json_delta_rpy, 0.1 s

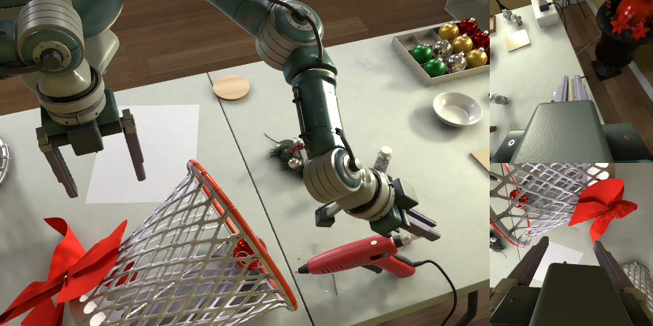R 292 46 267, 0 0 -100, 0 -100 0, 80. L 442 492 148, 18 73 -66, 97 -25 -1, 9. Camera 716 108 769, -61 19 -77, 31 95 0

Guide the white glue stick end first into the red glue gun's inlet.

{"left": {"position": {"x": -1.6, "y": -7.7, "z": -3.9}, "grip": 0.00}}
